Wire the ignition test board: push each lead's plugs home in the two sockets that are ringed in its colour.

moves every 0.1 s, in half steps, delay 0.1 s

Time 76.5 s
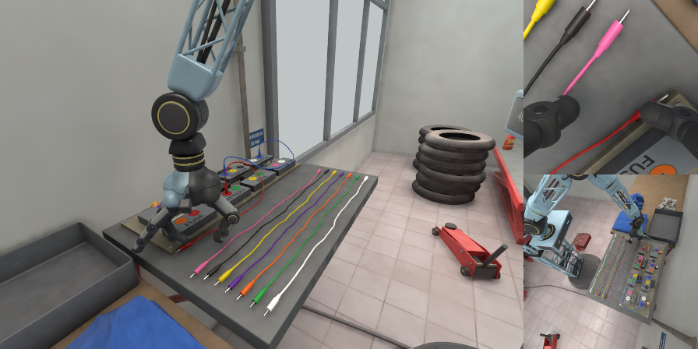C523 R459586365495600500400495493050t500462663i530624657m500535664r470624657e530424360

R489496499t500503499m500491499
R496496500500500504500t500502500
Rt500504502
Rt500506501
R502500501t500503500m500499499
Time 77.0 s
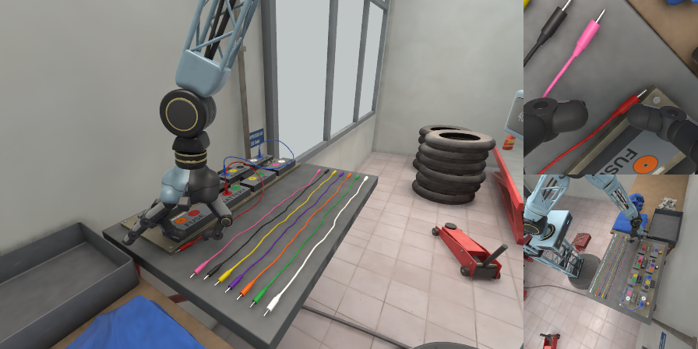C523 R456585365486599499401486494032t500469657i530624657m500524660r470624657e531422361

R504496505501500494500t500499505m500503504
R506488510501500487500t500489513m500513512
R507480516501498478500t500482517m500517515
R509476521501498473500t500482513m500519513
R508478518502498476500
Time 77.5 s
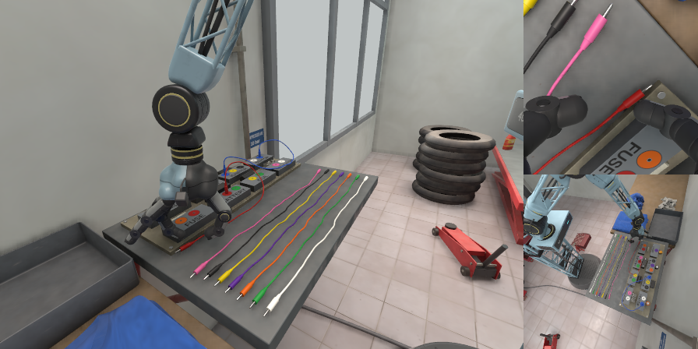C523 R457583366495600500400495494048t500464669i530624657m500535671r470624657e531423361

R507484513502498480500
R505490507m500502501
R502496504500500496500
Rt500500499
hold
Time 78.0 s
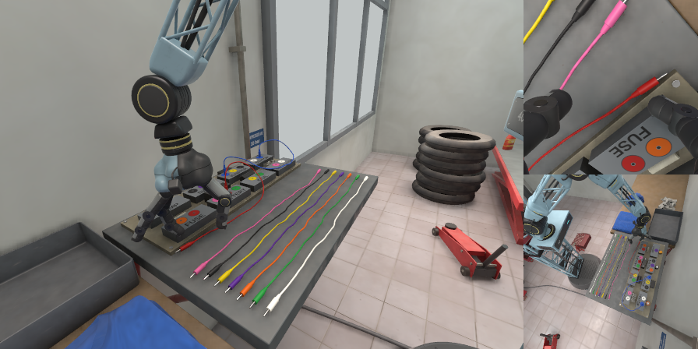C523 R459579369508600501401508492073t500451676i530624657m500547678r470624657e529425361

hold
R502502505500492500500
R505502512500484500500
R506504515500480500500
R506504515500478500500
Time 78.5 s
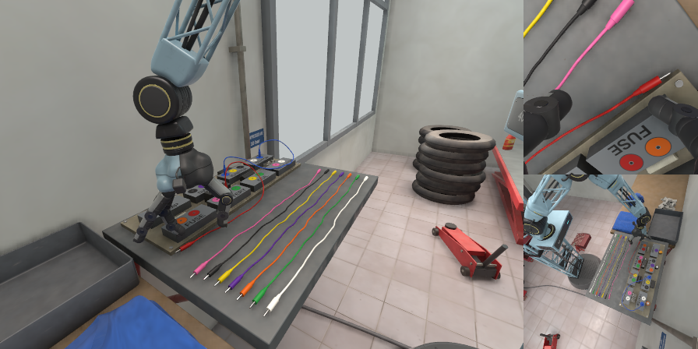C523 R459580371508600501401509485073t500451676i530624657m500547678r470624657e530425362

R506504515500476500500
R507504516500476500500
R508504518500478500500
R507504516500478500500
R507504516500476500500
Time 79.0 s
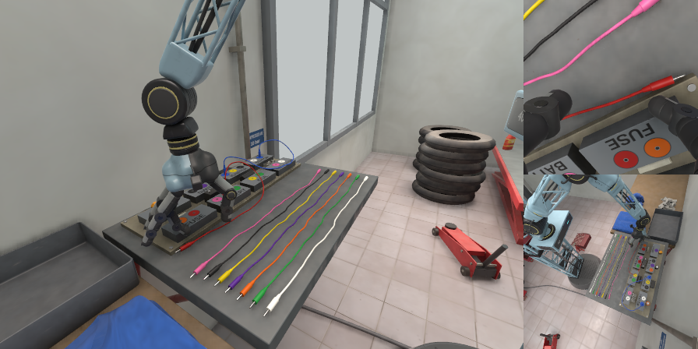C523 R461581375508600503406509466073t500451676i530624657m500547678r470624657e530425366

R507504516500476500500
R506504517500476500500
R506504517500478500500
R506504517500478500500
R507504516500478500500
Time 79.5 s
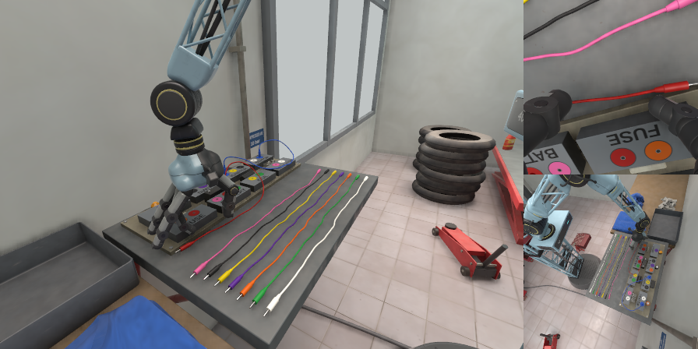C523 R463582379507600505416509447073t500451676i530624657m500547678r470624657e532425370

R505510512500482500500
R502520508500488500500
R501524503500494500500
R500524500
R494516490
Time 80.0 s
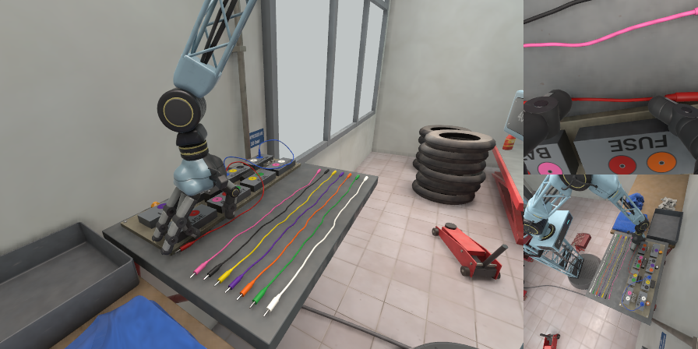C523 R463586381507600505423509437073t500451676i530624657m500547678r470624657e531427373

R488506481
R482500476
R483498474
R483496477
R484490479
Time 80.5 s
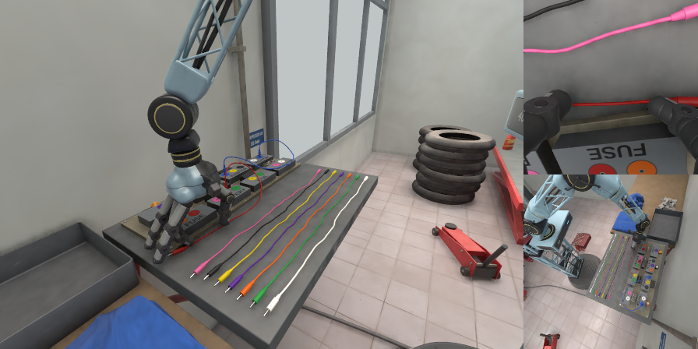C523 R460588376507600506423509437073t500451676i530624657m500547678r470624657e529430370

R490480485500502500500
R495470488500508500500
R497474489500516500500
R497486489500520500500
R495496488500522500500
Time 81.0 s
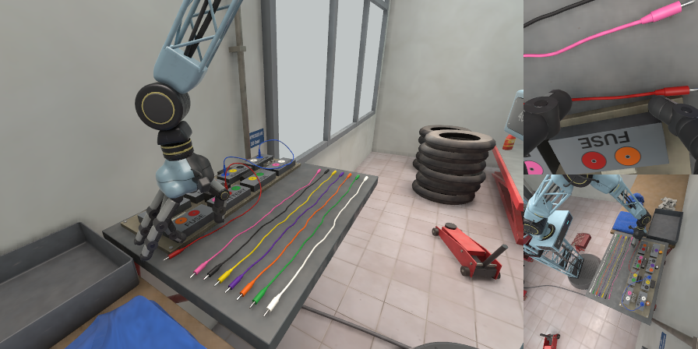C523 R458582373507600505418509443073t500451676i530624657m500547678r470624657e529427367

R496496486500524500500
R495494484500524500500
R495496484500524500500
R495496488500524500500
R495496488500522500500
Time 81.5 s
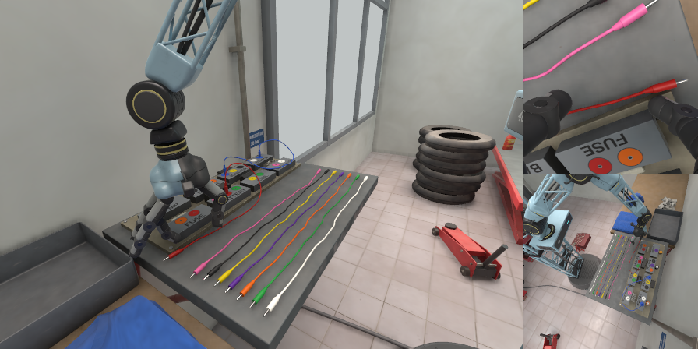C523 R456581369508600503408509462073t500451676i530624657m500547678r470624657e528427363

R496494486500522500500
R495496484500524500500
R494496485500524500500
R495496488500522500500
R496496486500520500500
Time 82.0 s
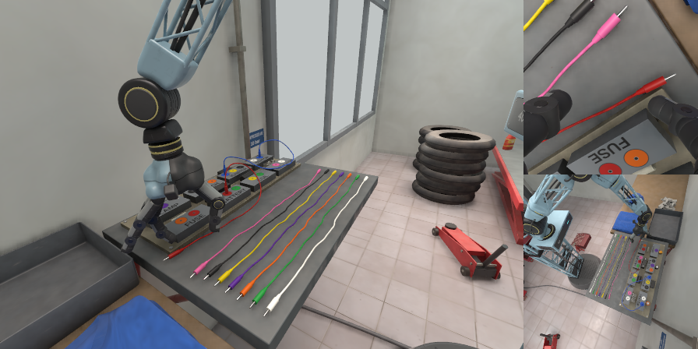C523 R455580365509600502402509482073t500451676i530624657m500547678r470624657e528427359

R498496487500518500500
R499496493500512500500
hold
hold
hold
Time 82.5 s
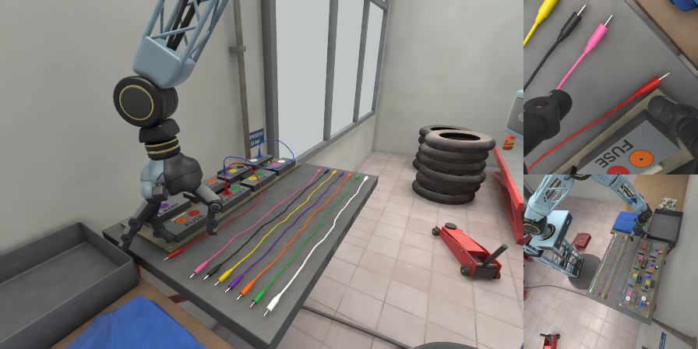C523 R455579363509600501401509492073t500451676i530624657m500547678r470624657e527427357

R498500499
hold
R498500499
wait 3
R489514496
R480526491
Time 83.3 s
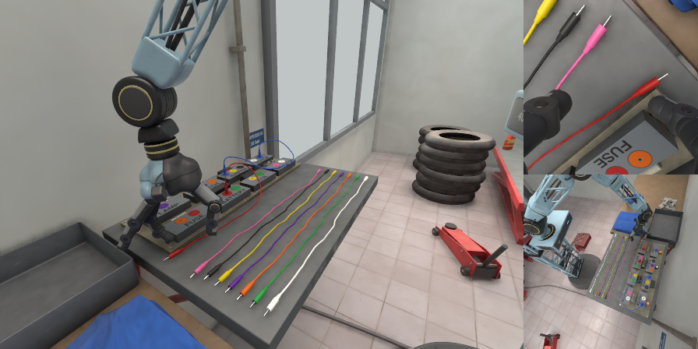C523 R454579363509600501401509492073t500451676i530624657m500547678r470624657e527427357

R476536489
R480534491
R493528492
R508518491
R519508490
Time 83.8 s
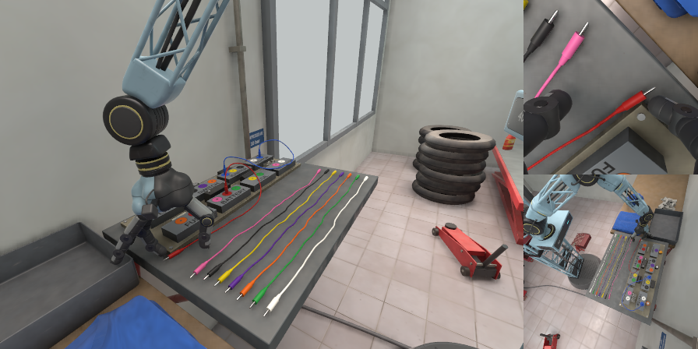C523 R450587361509600501401509492073t500451676i530624657m500547678r470624657e523435356

R527502490i500499502
R532502495i500498502
R537500503
R537498507i500499501
R534498505
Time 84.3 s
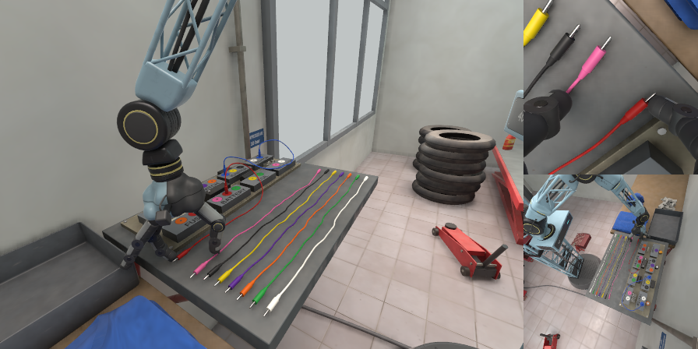C523 R457588359508600501401508492073t500451676i530624657m500547678r470624657e525431355

R521500500
R509500500
hold
hold
hold
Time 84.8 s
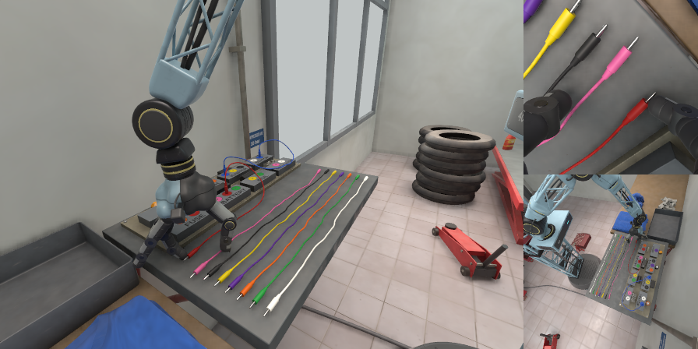C523 R461588360509600501401509492073t500451676i530624657m500547678r470624657e526428355

hold
R489496499499502506500t500503497m500498497
R477492496498502512500t500506492m500494492
R466490495499502518500t500509487m500491487
R463490493500502521500t500510485m500490485
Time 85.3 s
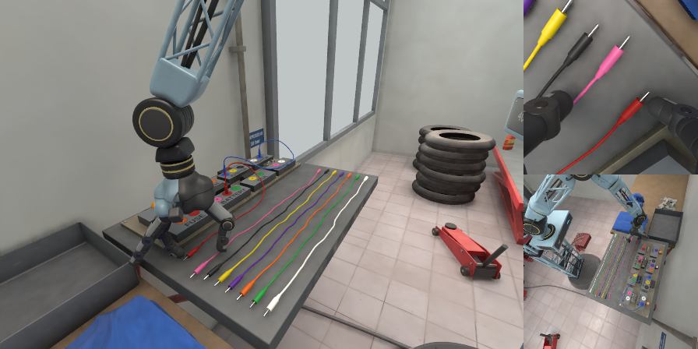C523 R459588360505600500400505493067t500453673i530624657m500544675r470624657e527428356

R467490493498502520500t500511488m500490489
R475492495498500515500t500508493m500490494
R487494499500500509500m500490498
R494498499t500503500m500495500
Rt500502501m500495500
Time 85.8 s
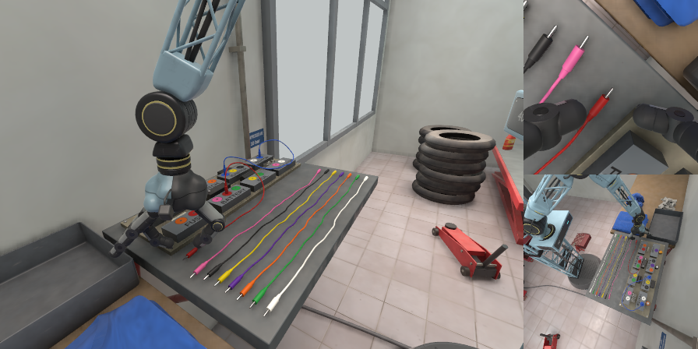C523 R452586359491600500401491494037t500468657i530624657m500528660r470624657e528425356

Rt500505502
Rt500505500m500497499
R501504503499498502500t500501500m500499500
R504506505t500503500
R505510507499498502500t500503499i500498502m500493498r500498502
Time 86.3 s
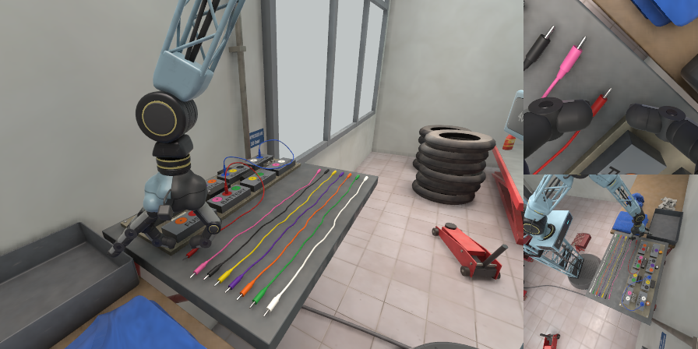C523 R451586359490600499401490494028t500472657i530624657m500523659r470624657e528425356

R505508507501496503500t500501500i500501500m500500501r500501500
R505510507t500501500m500498500
R505508507499496502500m500504501
R505510507
R505510507499498502500
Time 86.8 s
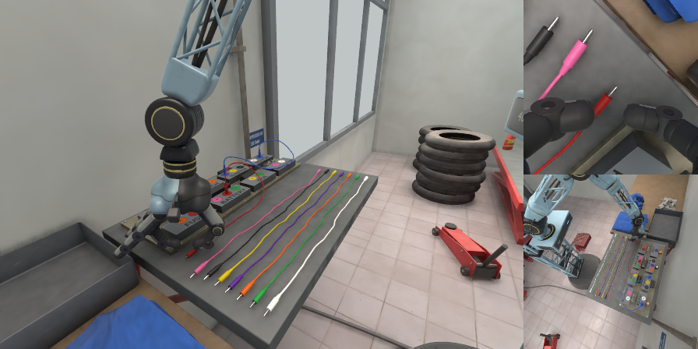C523 R452588360489599499401489491024t500474658i530624658m500521660r470624657e528426359

R503510506501498503500
R503508506501496503500
R505508507
R505508507499496502500
R505510507
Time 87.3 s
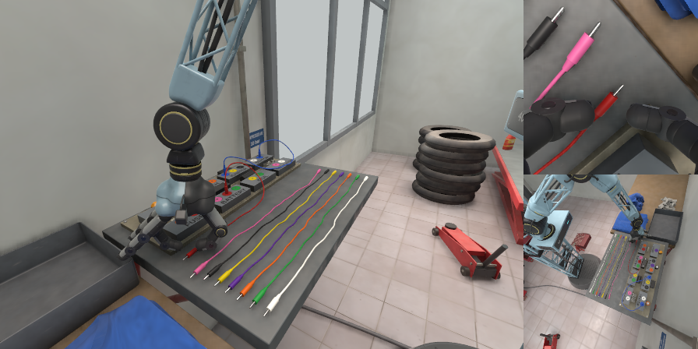C523 R453591362487599499402487488026t500474658i530624658m500524660r470624658e528427361

R503510506
R502512504500498500500
R502512501
R502512501
R502510501
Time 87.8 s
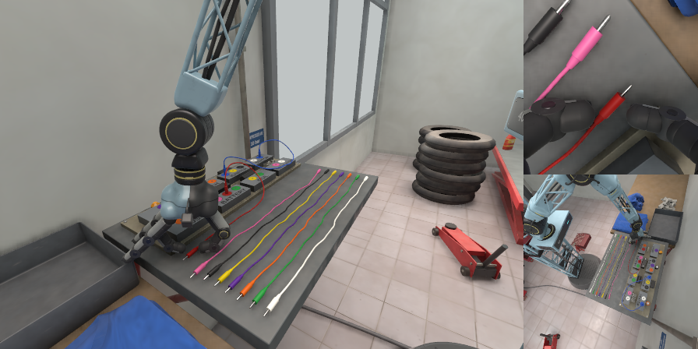C523 R454594363487599498402487486027t500474658i530624658m500524660r470624658e527429363

R500498500
hold
hold
hold
hold
